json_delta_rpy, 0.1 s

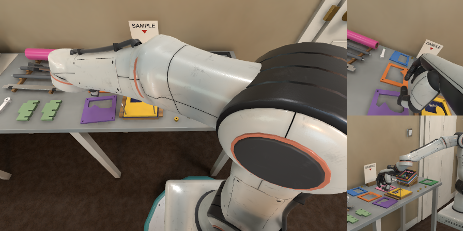R 494 444 862, 18 24 -95, 98 -16 14, 9, tips 24 45 154, 25 88 157, 9 62 105, -14 57 94, -30 55 84. Base. Head 0 54. Camera 13 158 1329, 58 0 -81, 0 -100 0

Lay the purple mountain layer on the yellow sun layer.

{"arm": {"position": {"x": 0.6, "y": 10.3, "z": -5.7}, "rotation": {"roll": -3.6, "pitch": 2.0, "yaw": 3.5}, "grip": 0.06}}
